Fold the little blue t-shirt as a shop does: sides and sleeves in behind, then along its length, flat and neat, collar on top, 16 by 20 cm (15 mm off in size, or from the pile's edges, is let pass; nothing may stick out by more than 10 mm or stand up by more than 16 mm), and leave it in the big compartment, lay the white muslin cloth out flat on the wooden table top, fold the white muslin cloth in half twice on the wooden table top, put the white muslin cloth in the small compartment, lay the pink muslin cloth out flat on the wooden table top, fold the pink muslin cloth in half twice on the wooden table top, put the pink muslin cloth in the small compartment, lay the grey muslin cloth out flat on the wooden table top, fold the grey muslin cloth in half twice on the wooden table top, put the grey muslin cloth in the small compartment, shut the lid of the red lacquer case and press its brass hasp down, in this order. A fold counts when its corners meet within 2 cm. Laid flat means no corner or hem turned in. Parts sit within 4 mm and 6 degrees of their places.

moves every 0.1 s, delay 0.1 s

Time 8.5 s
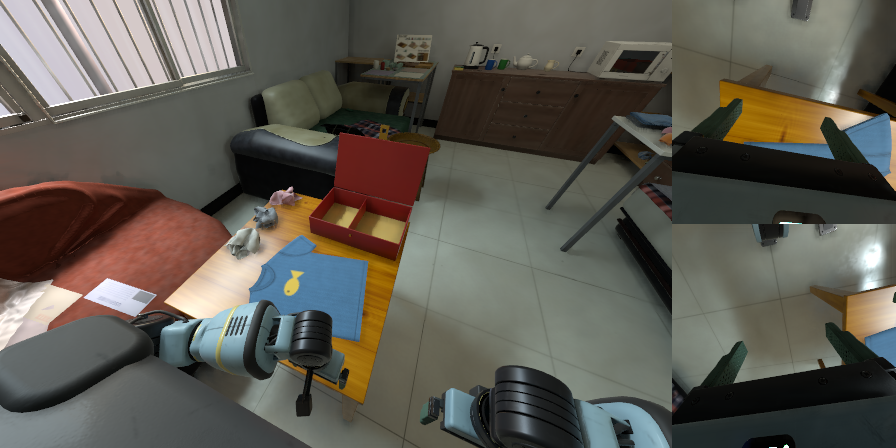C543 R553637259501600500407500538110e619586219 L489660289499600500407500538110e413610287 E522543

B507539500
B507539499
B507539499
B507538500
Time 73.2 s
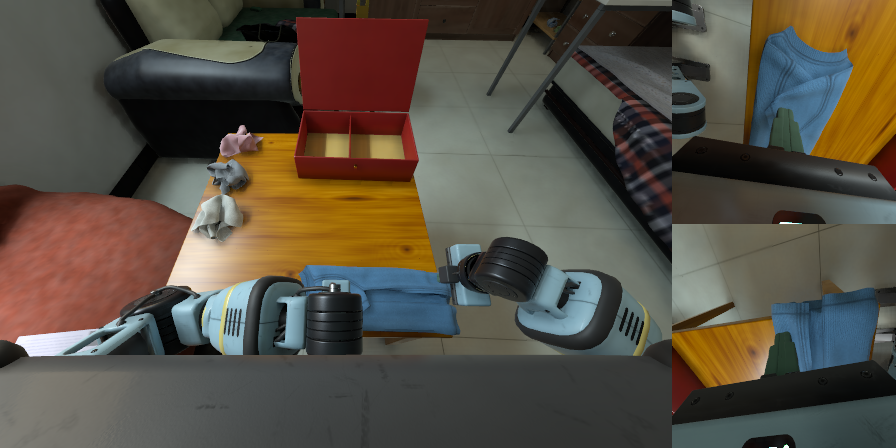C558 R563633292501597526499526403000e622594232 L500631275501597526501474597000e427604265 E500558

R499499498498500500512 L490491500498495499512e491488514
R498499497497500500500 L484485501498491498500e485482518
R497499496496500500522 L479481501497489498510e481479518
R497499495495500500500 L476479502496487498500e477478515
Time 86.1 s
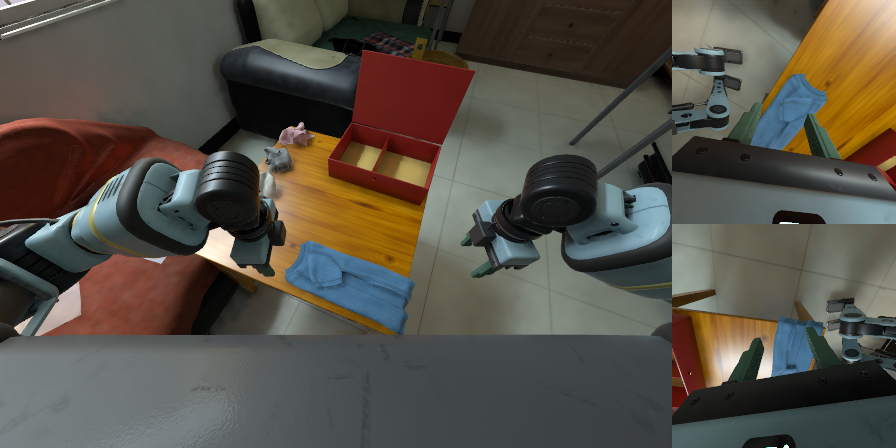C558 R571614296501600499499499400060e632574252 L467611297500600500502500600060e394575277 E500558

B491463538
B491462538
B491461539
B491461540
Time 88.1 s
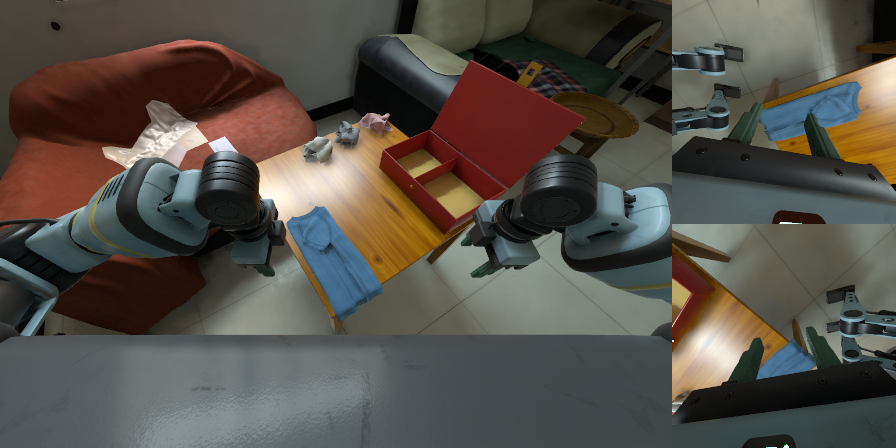C558 R571614296501600499499499400060e632574252 L466611297500600500502500600060e394575277 E500558

B491462539
B491463538
B491464537
B491464537
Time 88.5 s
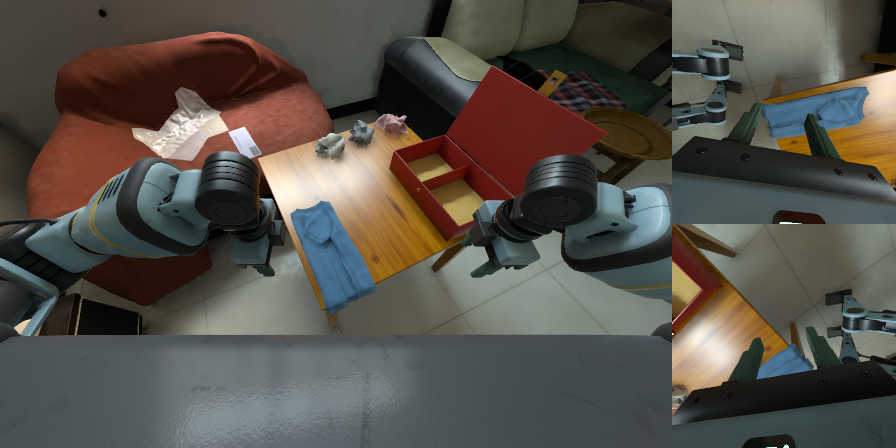C558 R571614296501600499499499400060e632574252 L466611297500600500502500600060e394575277 E500558

B492465536
B492466535
B492467533
B492468532
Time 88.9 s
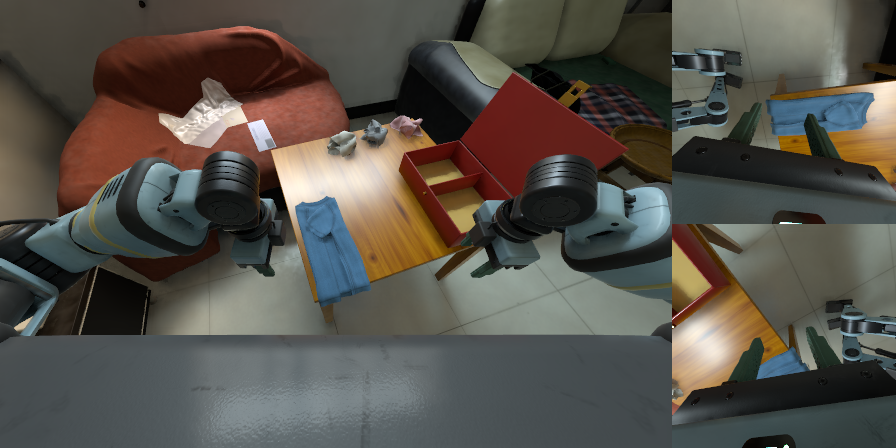C558 R571614296501600499499499400060e632574252 L466611297500600500502500600060e394575278 E500558

B492469532
B493471531
B493472529
B493473527
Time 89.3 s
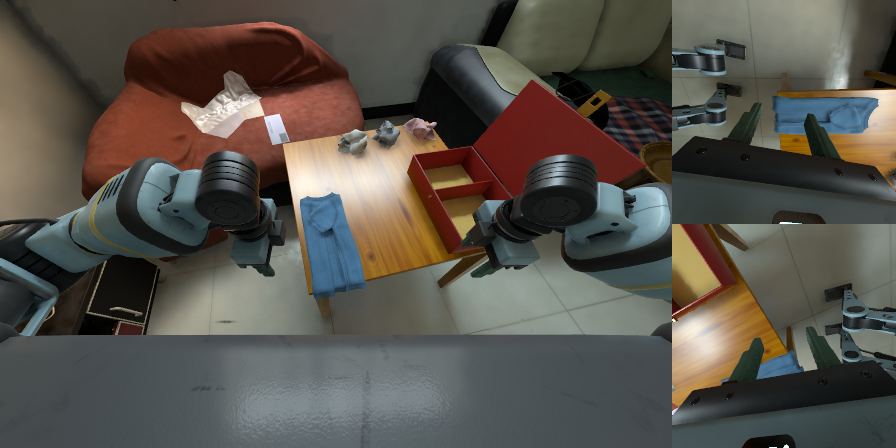C558 R571614296501600499499499400060e632574252 L466611297500600500502500600060e394575278 E500558

B494474527
B494475525
B494477524
B495478522
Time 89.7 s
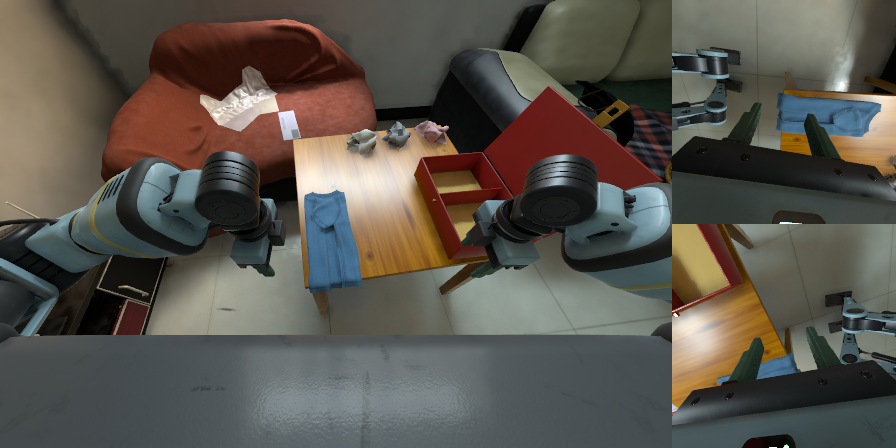C558 R571614296501600499499499400060e631574251 L466611297500600500502500600060e394575278 E500558

B495480521
B495481519
B495483518
B496484516
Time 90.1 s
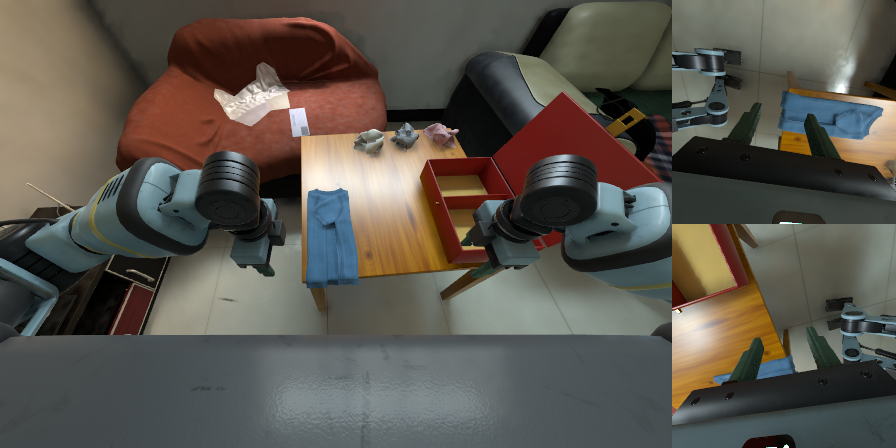C558 R571614296501600499499499400060e631574251 L466611297500600500502500600060e394575278 E500558

B496486515
B497487513
B497489511
B498491509
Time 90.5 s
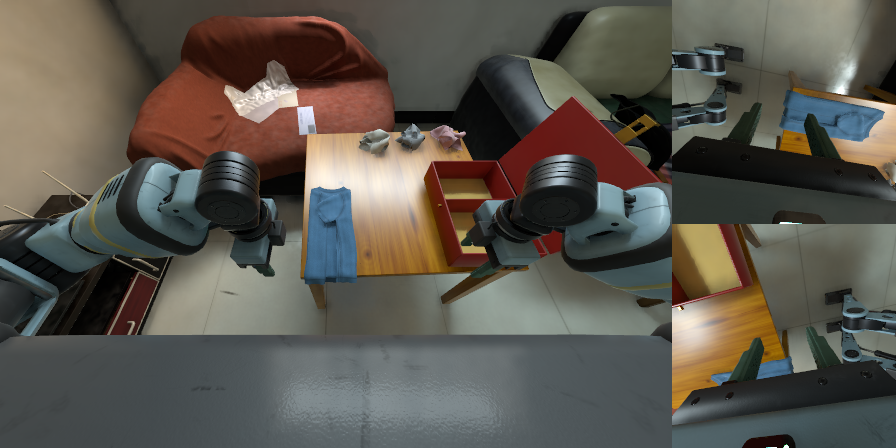C558 R571614296501600499499499400060e631574251 L466611297500600500502500600060e394575279 E500558

B498493508
B498494506
B499495505
hold
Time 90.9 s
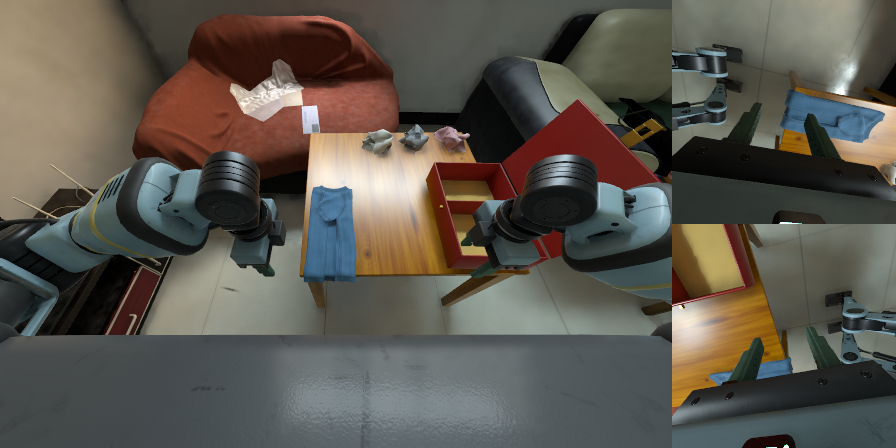C558 R571614296501600499499499400060e631574251 L466611297500600500502500600060e394575279 E500558

hold
hold
hold
hold
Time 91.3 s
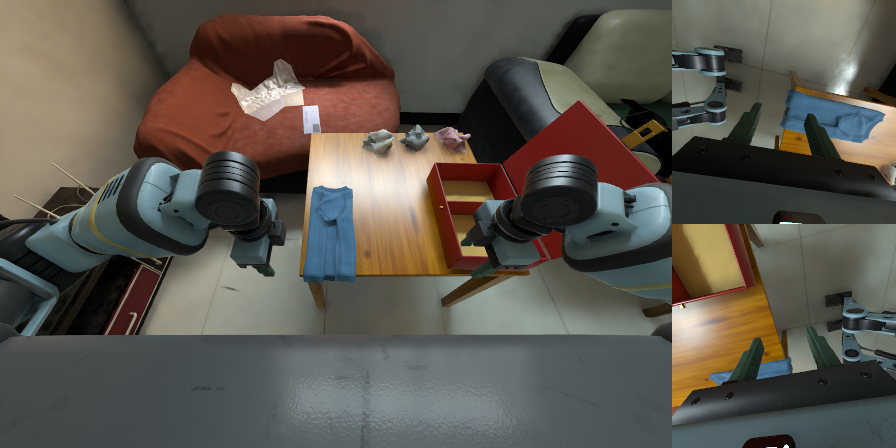C558 R571614296501600499499499400060e631574251 L467611297500600500502500600060e394575279 E500558

hold
hold
R493504500502500501500 L501504500502500499500
R484508500504500501500 L502509499504500499500e495498498
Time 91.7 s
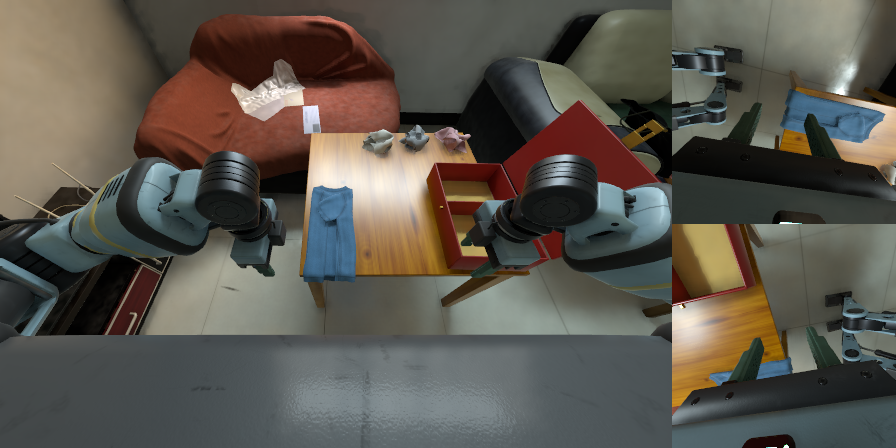C558 R570614296500600501499501400060e631575251 L467612297501600501502499600060e393575279 E500558

R474514499506499502500 L503516499506501498500e493496497
R467518500508499503500 L504520500508501497500e492502493
R463521500510499503500 L504523499510500496500
R462521500511499503500 L505523498511500496500
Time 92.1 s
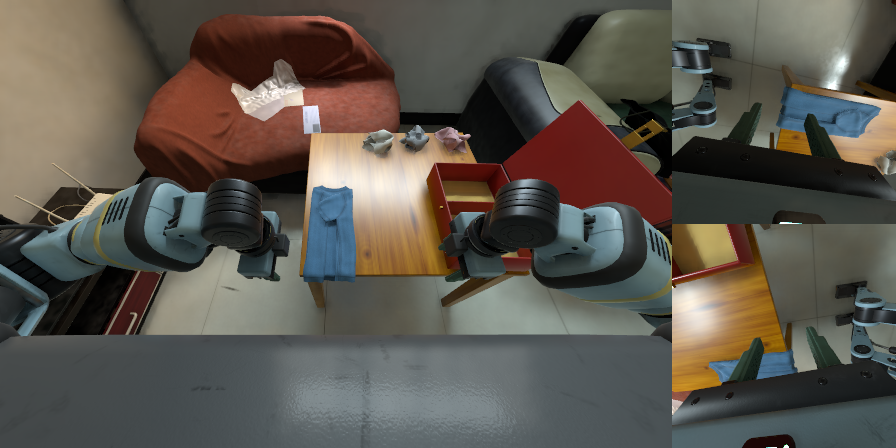C558 R557622296496599512500512401060e624583253 L468621297505599513502487599060e390577276 E500558

R463521500511499503500 L505523499511501496500
R464521500511499504500 L506523500510501496500
R466521500511499504500 L505522499510501497500
R469521500511499503500 L505521499511500497500e497517484
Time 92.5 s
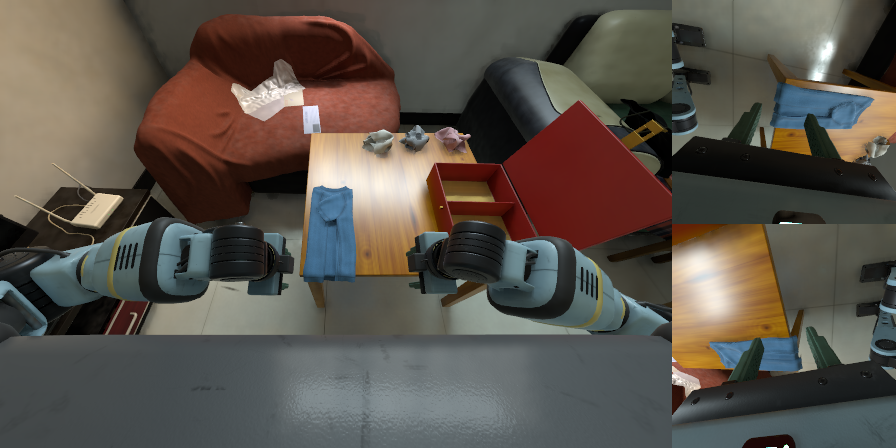C558 R541631296491595528500529404060e616594252 L470631296510595528502472596060e389582271 E500558

R471521500510499503500 L505521499511500496500
R473520500510499504500 L505521499510501496500
R476519500511499504500 L505520499510501496500
R479519500511499504500 L505519499511501496500
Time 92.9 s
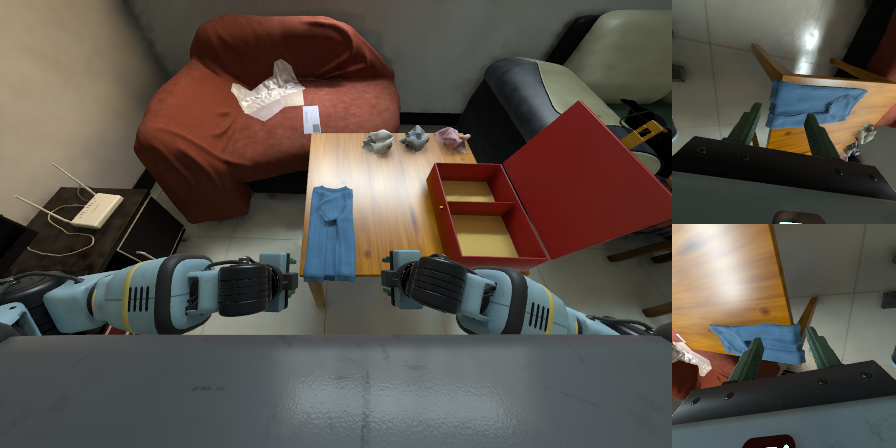C558 R529640296486589543500543410060e609602249 L473640296515589543501457590060e388589264 E500558

R481519500513498503500 L505519499513501497500
R483520500515498502500 L505518499514501497500
R485519499516498502500 L506517499515502497500
R486518499516498502500 L506517499516502498500
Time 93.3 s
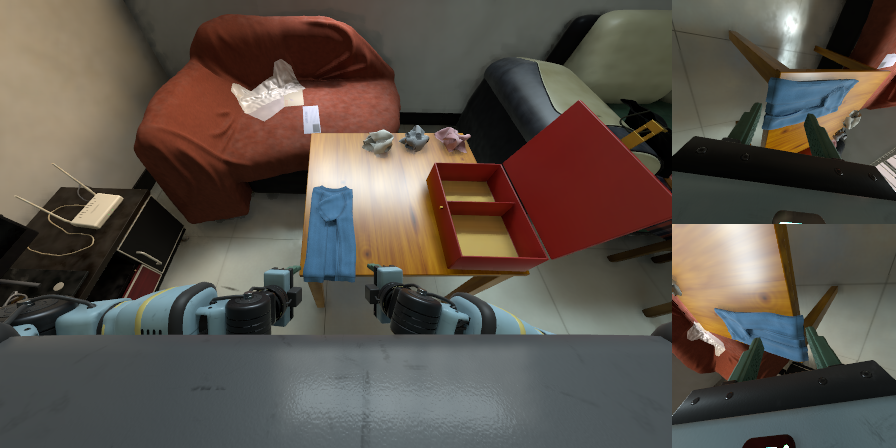C558 R521648296481577560501562421060e606607242 L475648296520578560501439579060e388595256 E500558

R486518500516498502500 L506516499517502498500
R487518500516498502500 L505515499517503498500e504512486
R488517500517498502500 L505515499517503498500
R489517500517498502500e492508487 L506515500516502498500
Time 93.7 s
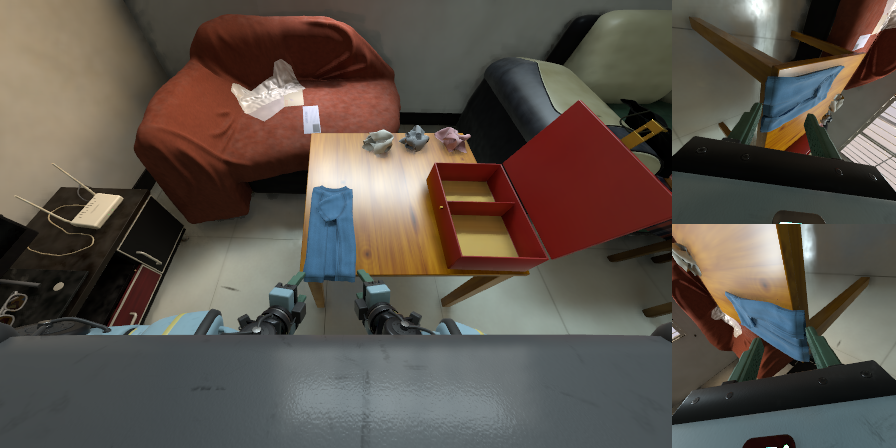C558 R515656295476560577501579439060e602612234 L477655295525560576502421561060e390601249 E500558

R491517500516497502500 L505515499516502498500
R492517500516497502500 L504515499517502498500
R493517500516498502500 L504515499517503498500
R494517500517498502500 L503516500516503498500
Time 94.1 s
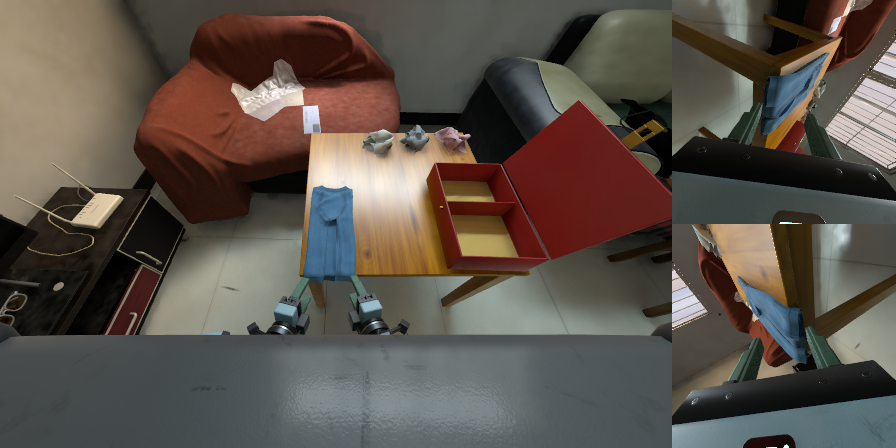C558 R510663295471539588500592460060e596615229 L479662295529538588501408539060e394607243 E500558

R495517503517499501500 L503517502516502498500
R496517505516500500500 L502517504516500499500e522513498
R497515508516500500500 L502516507516500500500
R498514510515500500500 L502515510515500500500
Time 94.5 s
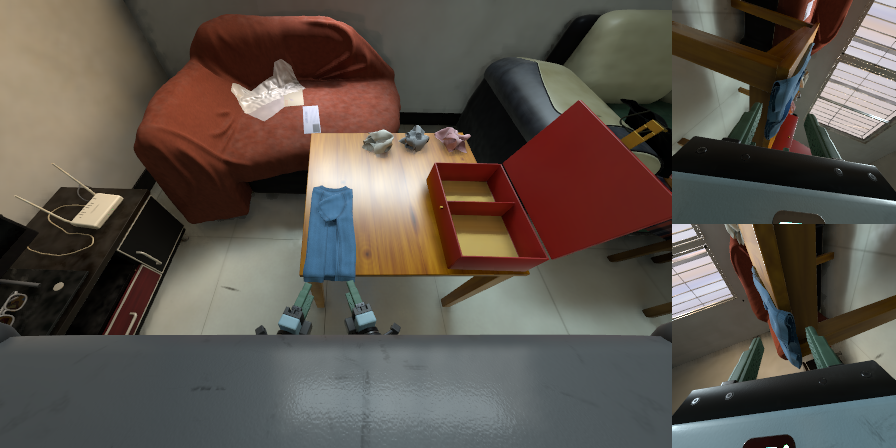C558 R508671297470515594500599484060e587619229 L480669297531515594500401516060e403612242 E500558

R498511509511500500500 L501512509511500500500
R499507507507500499500 L500508506507500500500
R500503503504500499500 L500504503
R500501501
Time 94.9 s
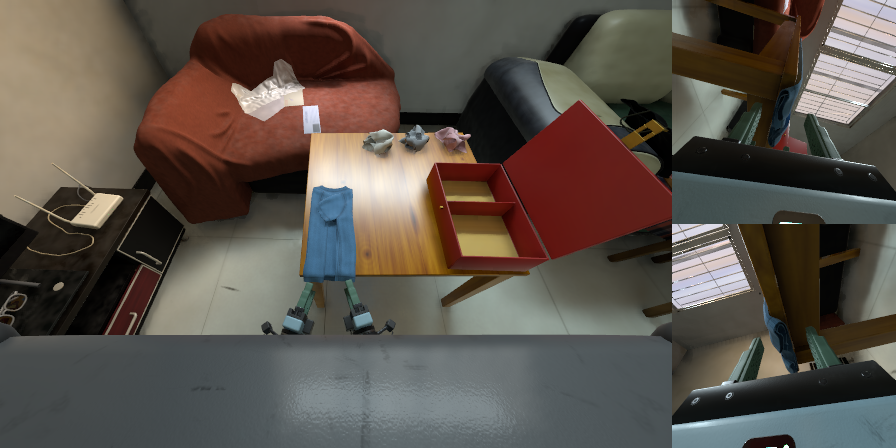C558 R508674299469503595500600497060e580620232 L481673299531503595500400504060e411615242 E500558

L500500500
hold
hold
R500500502 L500500502
R499500505 L501500505501500500500
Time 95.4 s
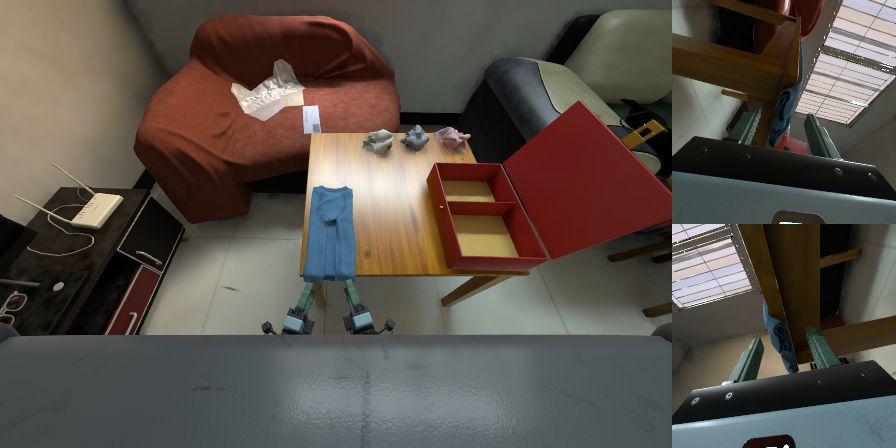C558 R508674300469503595500600497060e579620232 L481673300531504595500400504060e410615242 E500558

R499500508 L502500509
R499500511 L502500511
R498500512 L502500512
R497500511 L502500511
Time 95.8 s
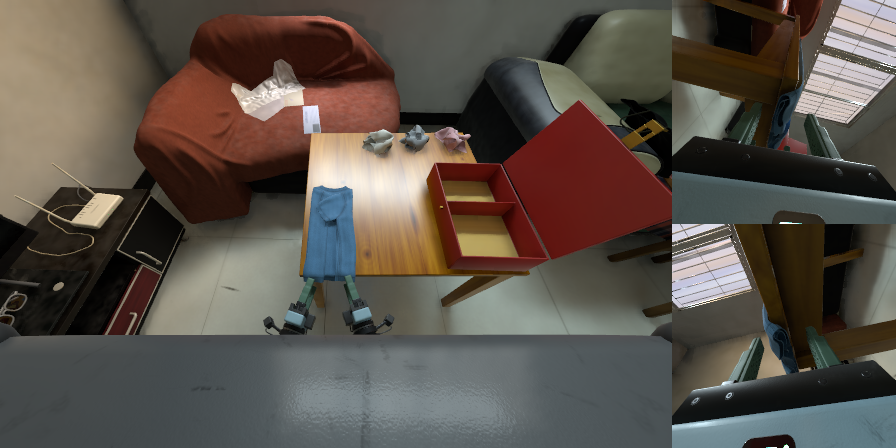C558 R507674304469503595500600497060e578620234 L482673304531503595500400503060e412615244 E500558

R498500509 L501500509
R499500507 L501500506
L501500503
hold
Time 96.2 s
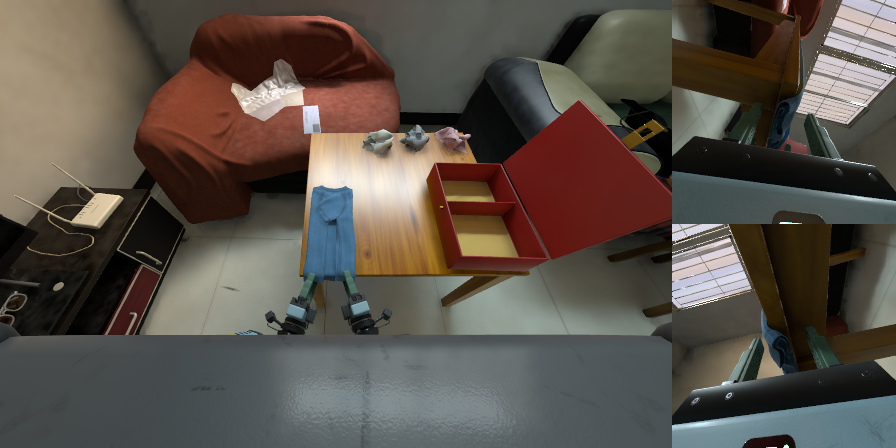C558 R506674307469503595500600497060e577620236 L482673307531503595500400503060e413615245 E500558

hold
R500499497500500500496 L500499500500500500496
R499498495500500500484 L500498501500500500484
R499497496 L500498501
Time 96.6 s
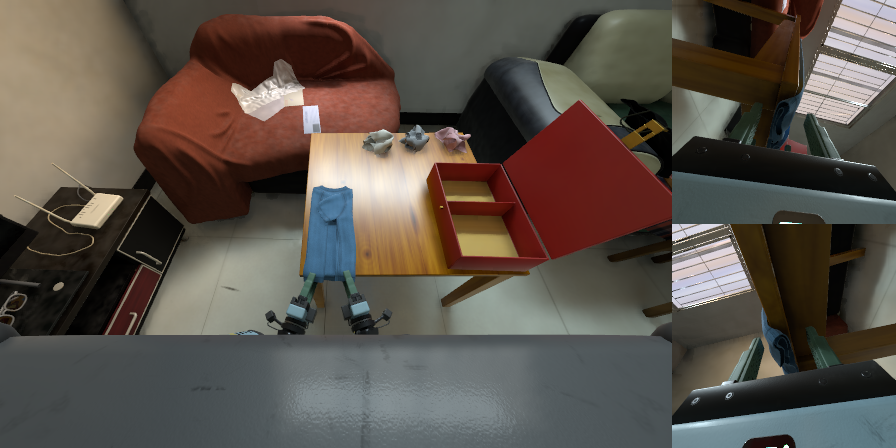C558 R506674306469503595500600497046e577620235 L482673307531503595500400503045e413615245 E500558

R499496499500500500486 L500497500500500500487
R500495500 L500497500
R500495500500500500488 L500497500500500500488
R500496500 L500497500
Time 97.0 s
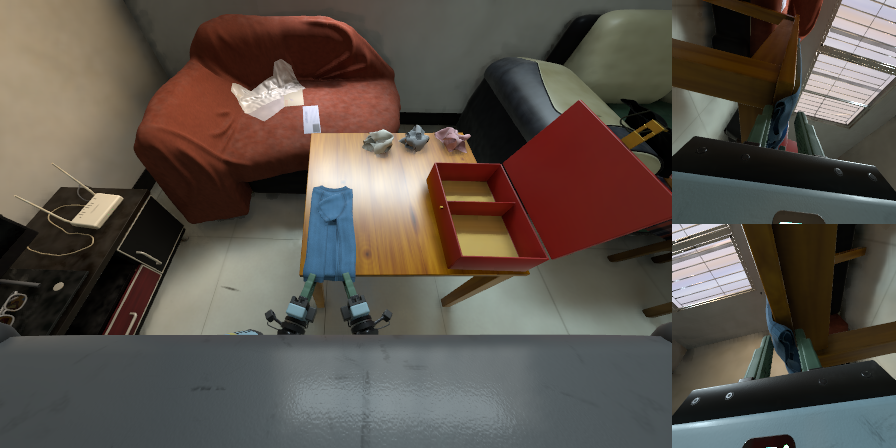C558 R506673305469504595501600496021e579620234 L482672307531503595500400503020e412615245 E500558

R498493501
R499496501
L499500500
hold
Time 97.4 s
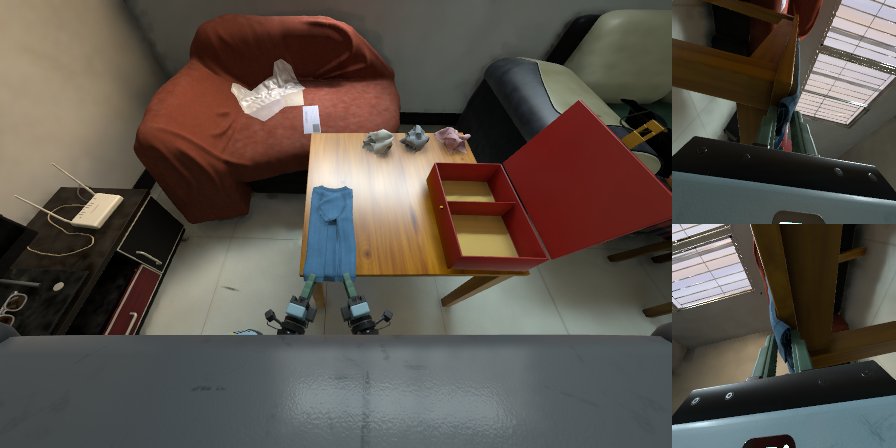C558 R506671305469504595500600496020e579620234 L482671307531503595500400503020e411614245 E500558

R500500501500500501490 L500500500500500500490
hold
L500499500
R500499501
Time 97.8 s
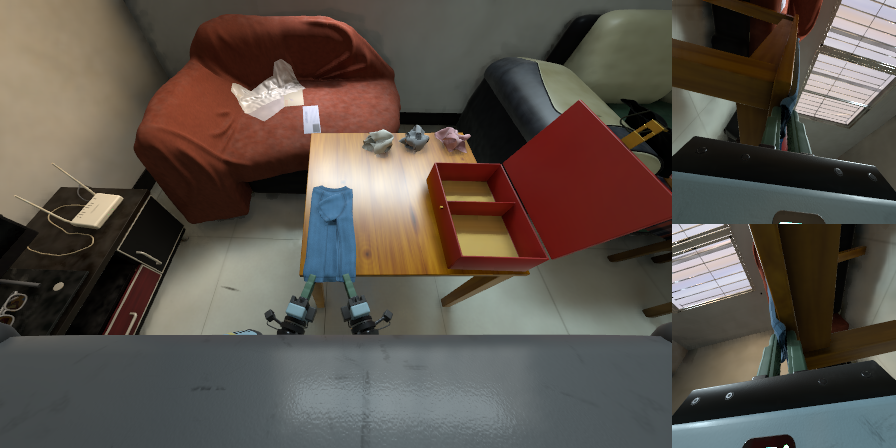C558 R506671305469504595500600496011e579620234 L482671307531503595500400503010e411614245 E500558

L500500500
hold
R500500501501500500495 L500500500500500500495
R500500501501500500495 L500500500500500500495
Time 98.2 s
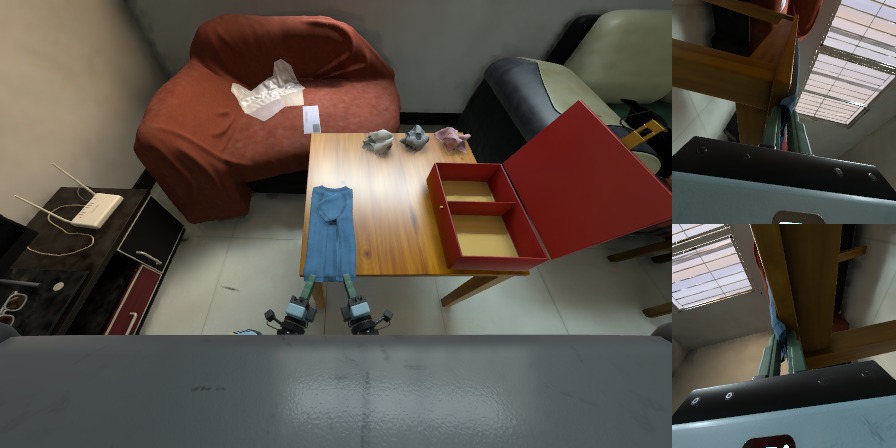C558 R506671305469503595500600496007e579620234 L482671307531503595500400503004e411614245 E500558

hold
hold
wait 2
R500500501500500499490
hold
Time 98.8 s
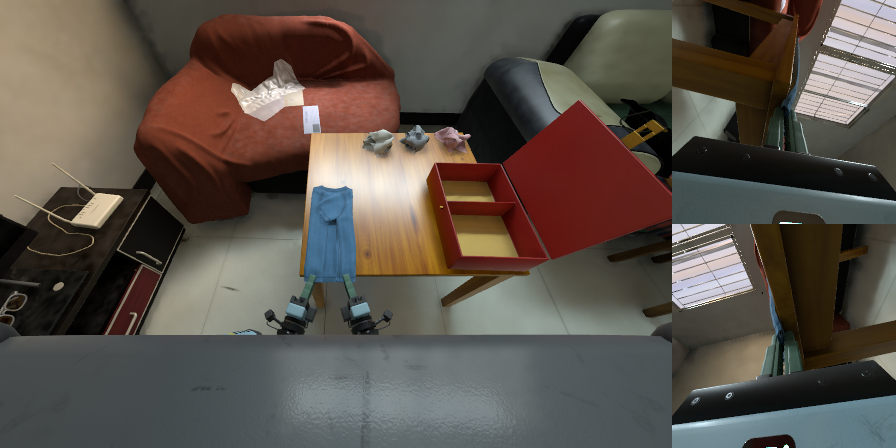C558 R506671305469503595500600497004e579620234 L482671307531503595500400503004e411614245 E500558

hold
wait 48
R500499500497500500500 L500498499497500500500
R500497498493500501500e511498500 L500496497493500500500
R500494495490500501500 L500494495490500500500
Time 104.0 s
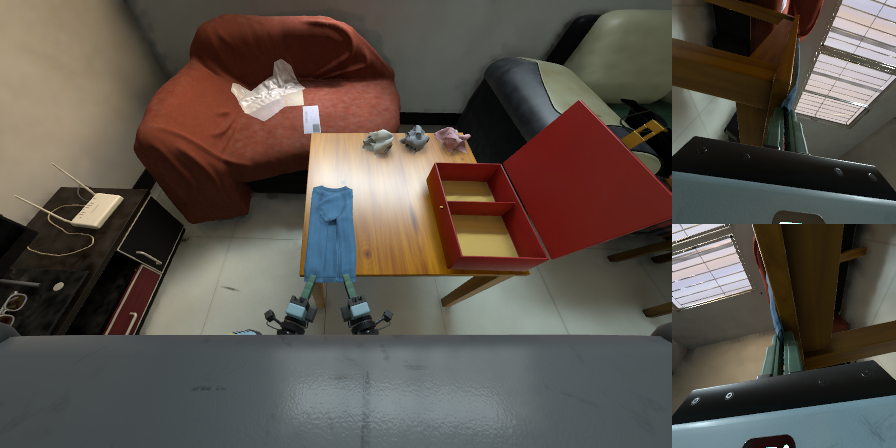C558 R506670305470506595500600493004e582620234 L482670307531506595500400506004e409614245 E500558

R500492492487500500500 L500492493487500500500e480491502
R500490490484500500500 L500489491485500500500e479489503
R500488489483499500500 L501488489484500500500
R500487487484499500500 L501487488484500500500
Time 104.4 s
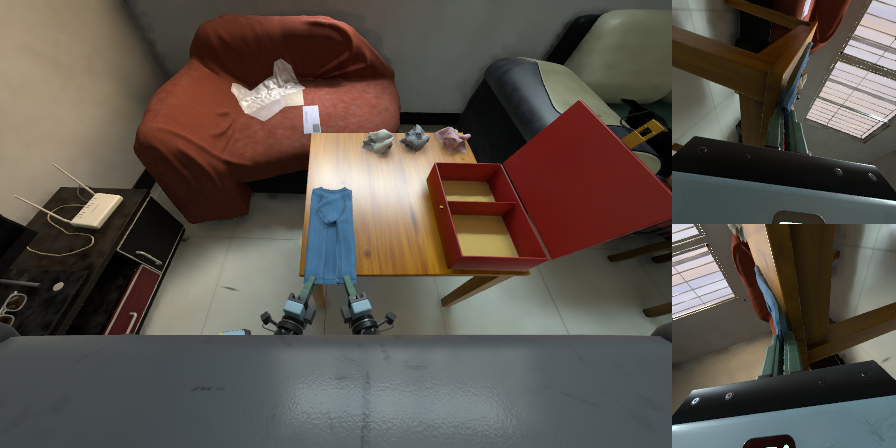C558 R506666302470526592500596473004e590618230 L482666303531525592500404527004e400609246 E500558

R499487486486499501500 L501486487485501500500
R499485485486500501500 L501484486486500500500
R500485484486500500500 L501484485486500500500
R500484484486500500500 L501484484486500500500
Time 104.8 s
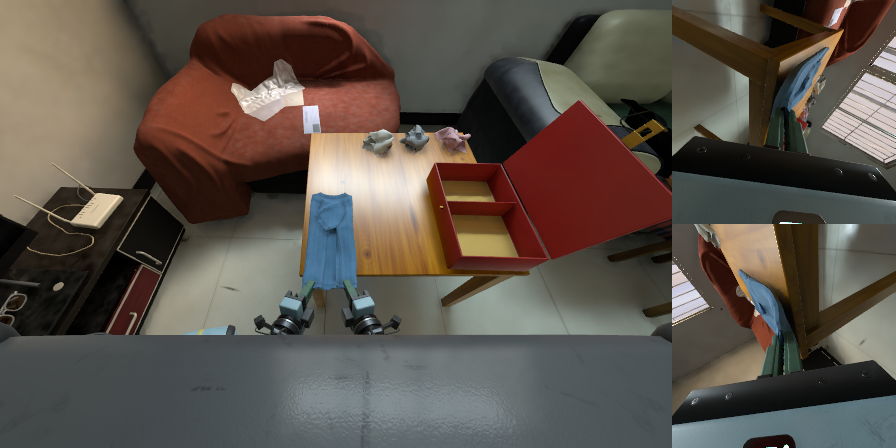C558 R506660296469546584499588452004e596616229 L483660297531546583500412548004e393605246 E500558

R501484484486500500500 L501484484486500500500
R500484485486500500500 L500484485487500500500
R500484486487500500500 L500483486487500500500e494491509
R500483486487500500500 L500484486487500500500e496491511
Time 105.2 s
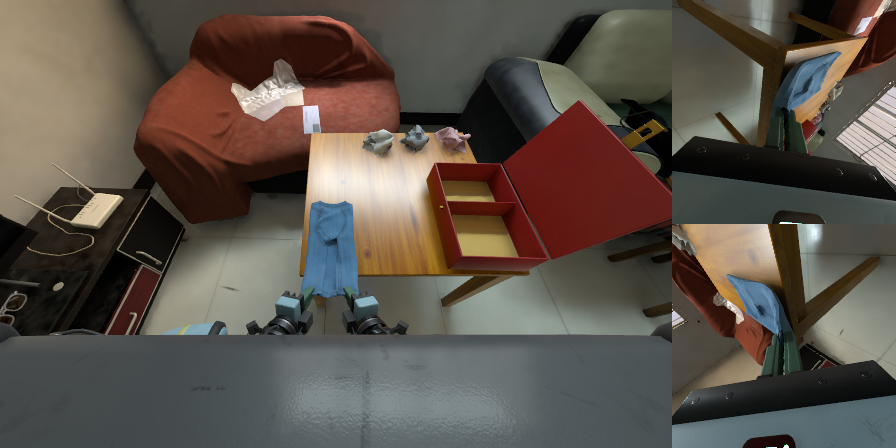C558 R507653289469562572499576435004e598614231 L483653290531562572500424565004e390602248 E500558

R500483486487499500500 L501483487488500500500
R500482487487499500500 L501482487488500500500
R500482488487500500500 L501482487487500500500
R500482488488500500500 L501482488487500500500
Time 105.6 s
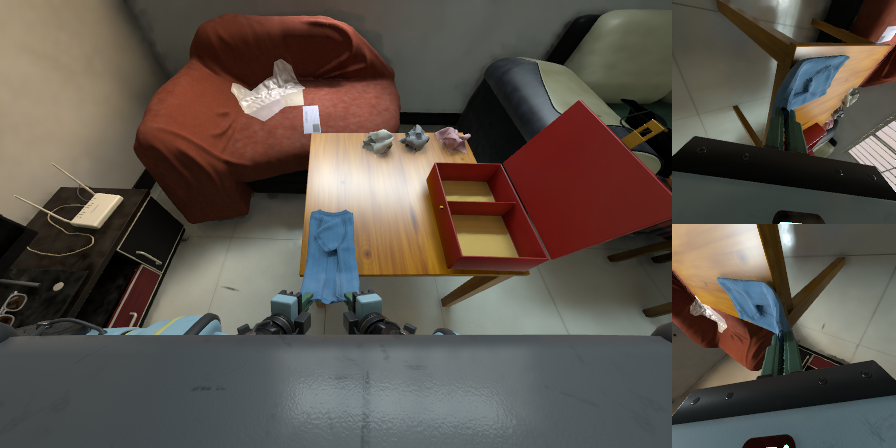C558 R507645283469575559500562421004e598614234 L483645284531575559500438578004e389599252 E500558

R500482489488500500500 L500482489488500500500
R501481490488500500500 L500482490489501500500
R501482491490500500500 L500483491490501501500
R500486493492500500500 L501487493492500501500
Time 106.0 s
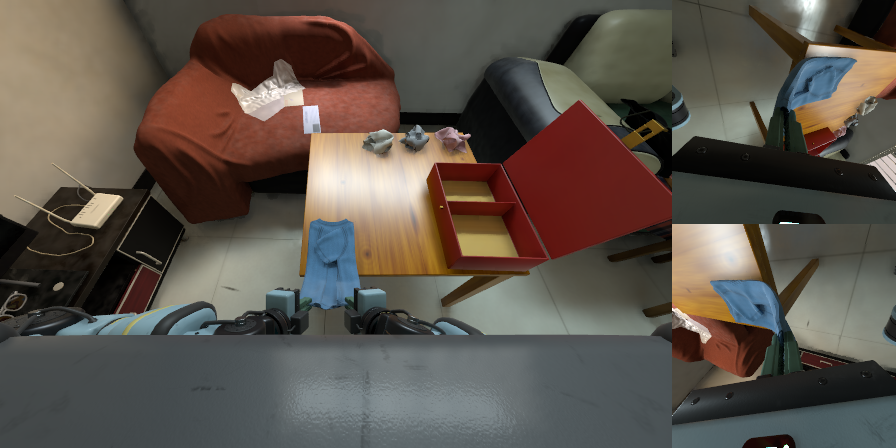C558 R507637279469584545499547412004e596614238 L483637279531584545500453588004e389596256 E500558

R500491495494500499500 L501491495494500500500
R500496498 L500496498
R499499500499500500500
R500500500 L500500500
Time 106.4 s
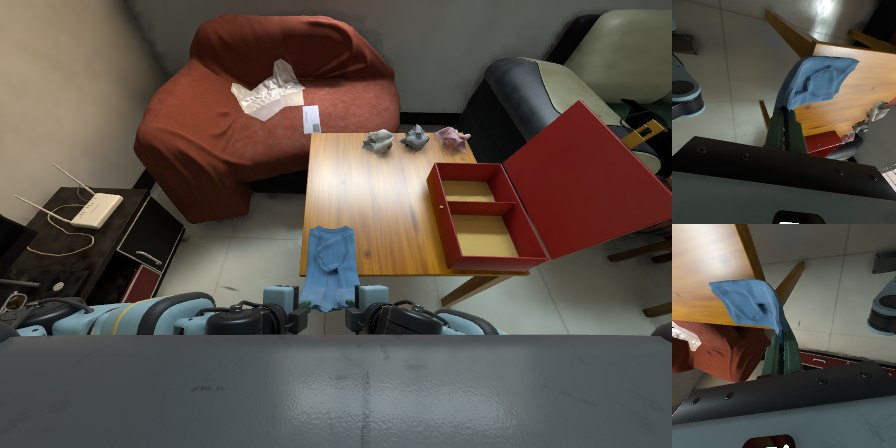C558 R507633277470587539500541409004e594614240 L483633278531587539501459591004e390596258 E500558

hold
hold
hold
hold
R499496500498500500500 L500495500498500500500
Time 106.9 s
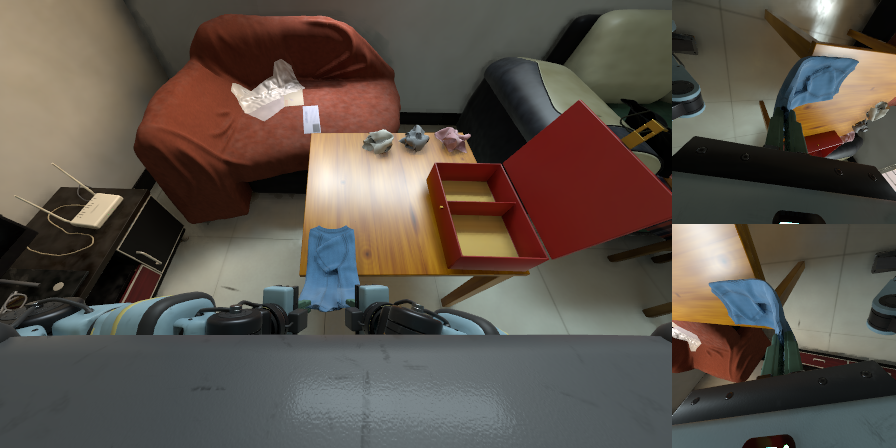C558 R507633277469587539500541409004e594614239 L483634277531587539501459591004e390596258 E500558

R498491501496500500500 L499490501497500500500
R498487504495500500500 L499488504495500500500
R499485507494500500500 L499487507493500500500
R500486514492500500500 L499487514493500500500
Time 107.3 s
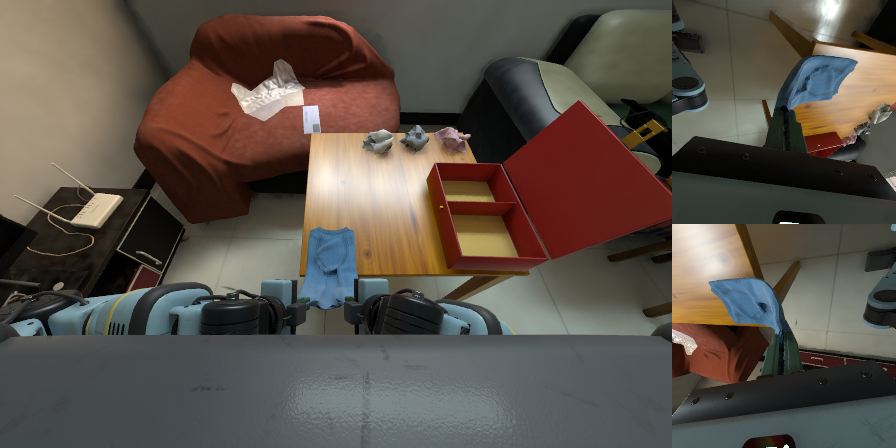C558 R507628279469589533499534406004e590614244 L483628279531589532500466594004e390593262 E500558

R500489521492500500500 L500490520492500501500e501485517
R500493524492500500500 L500494523492500501500e501485516
R500496524493500500500 L500496524493500500500e501489512
R500497524494500500500 L500498524494500499500e501492510
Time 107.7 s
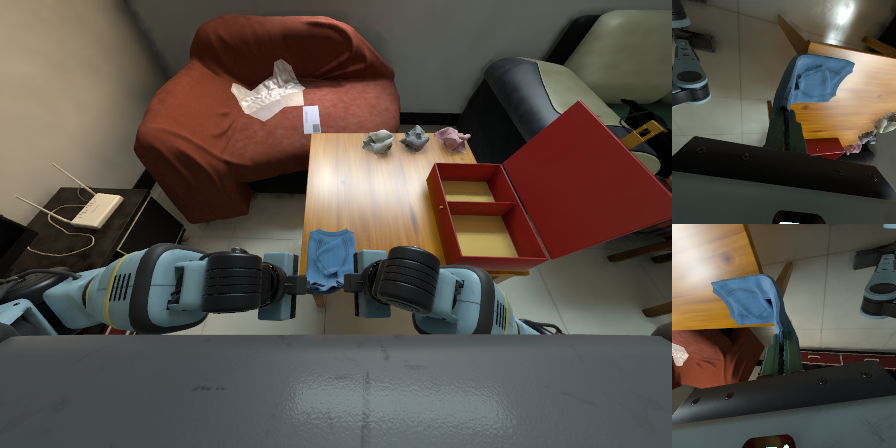C558 R507625288470593522500523403004e586612252 L483625289531593522500477597004e390587268 E500558

R500498524494500501500 L500499524494500500500
R500499524494500501500 L500500524494500500500
R500500524495500500500 L500500523495500500500
R500500523495500500500 L500501523495500500500
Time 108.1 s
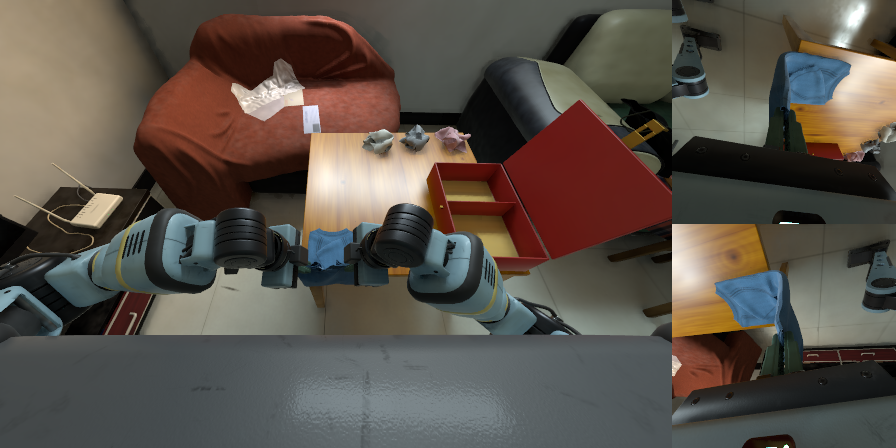C558 R507625299469594514500515401004e584609259 L483625299531594514500485599004e392584272 E500558

R500501523495500500500 L500502523495500500500
R500503523496500500500 L500504523496500500500
R500505523496500500500 L500506522496500500500
R500507523496500500500 L500508522496500500500
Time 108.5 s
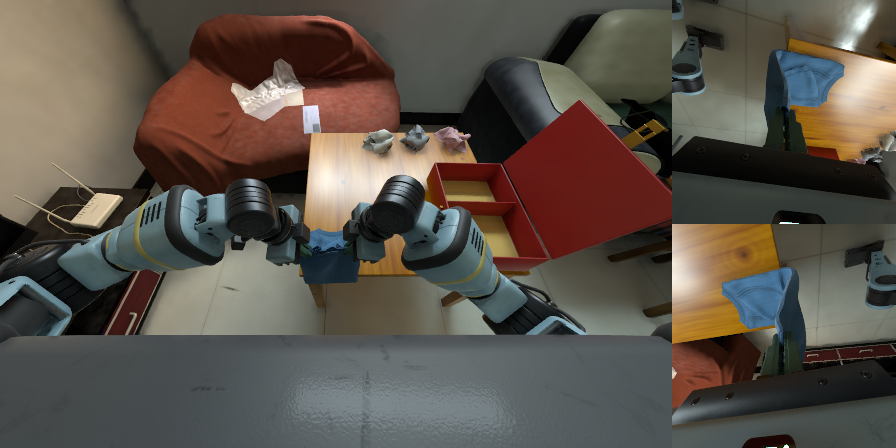C558 R507626309469595507500507400004e581606265 L483627309531595507501493600004e395583275 E500558

R499508522496500501500 L500509522496500500500
R500510521496500501500 L500509521496500500500
R500510521497501500500 L500510521497500500500
R500511520497501500500 L500512519497500500500
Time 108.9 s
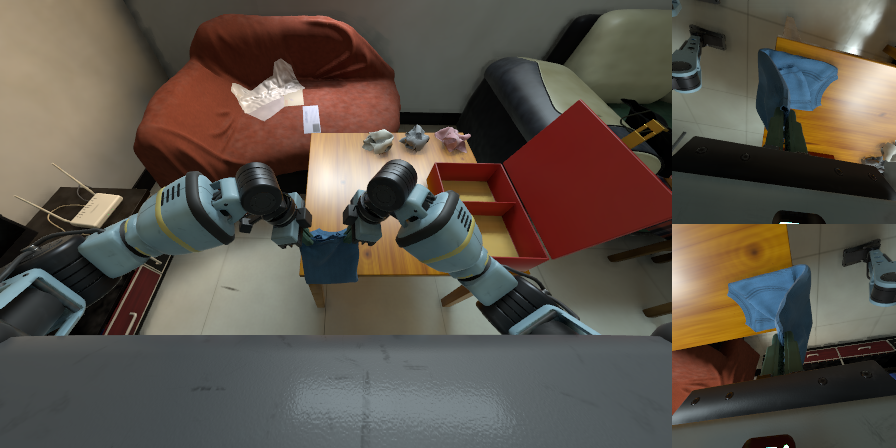C558 R507631319469595501500501400004e578603269 L483631319531595501501498600004e400583278 E500558

R500512519497500500500 L500513518497499500500
R500514518497500500500 L500514518497500500500
R500515518497500500500 L500515518497500500500
R500516516497500500500 L500516516497500500500
